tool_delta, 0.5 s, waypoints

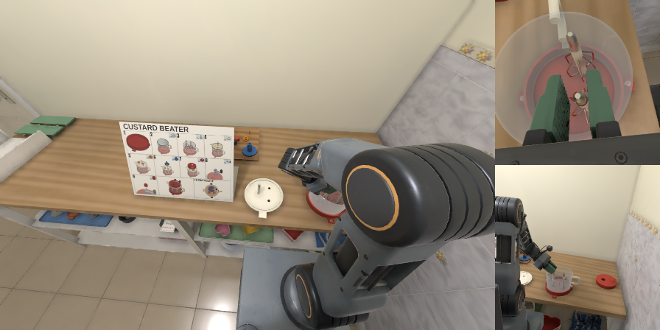R 289 494 323, 81 59 -7, -9 0 -100, 19. Base. Camera 627, 0 76 65, 100 0 0

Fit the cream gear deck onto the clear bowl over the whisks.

R483494424491469509509
